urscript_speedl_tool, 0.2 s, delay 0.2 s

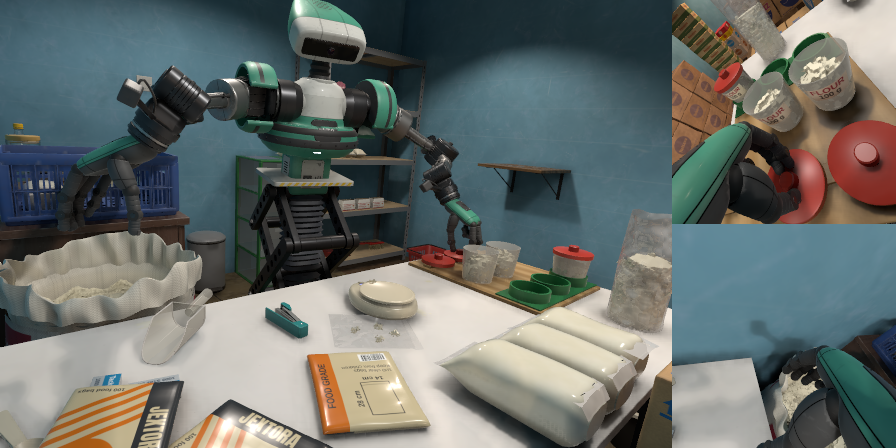R -331 151 563, 0 98 -17, -100 1 6, 85, tips 15 -3 124, 21 97 126, 4 97 126, -13 98 122, -27 94 107. L 366 292 1069, -1 100 0, -77 -1 64, 23, tips 15 -28 125, 23 -66 125, 6 -66 125, -10 -40 66, -21 -39 59. Base. Camera 1083, 1 22 97, 100 -7 0

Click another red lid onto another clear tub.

speedl(in_tool([0.000, 0.000, 0.000, 0.00, 0.00, 0.00]), a=5) # right
rq_move(29) # right
set_thumb([0.000, 0.000, 0.000]) # right
set_index([0.000, 0.000, 0.000]) # right
set_middle([0.000, 0.000, 0.000]) # right
set_ring([0.000, 0.000, 0.000]) # right
set_little([0.000, 0.000, 0.000]) # right
speedl(in_tool([0.000, 0.000, 0.000, 0.00, 0.00, 0.00]), a=5) # left
rq_move(250) # left
set_thumb([0.000, 0.014, -0.004]) # left
set_index([0.000, 0.016, 0.000]) # left
set_middle([0.000, -0.009, 0.001]) # left
set_ring([0.000, 0.000, 0.000]) # left
set_little([0.000, 0.000, 0.000]) # left
set_base([0.000, 0.000, 0.00])
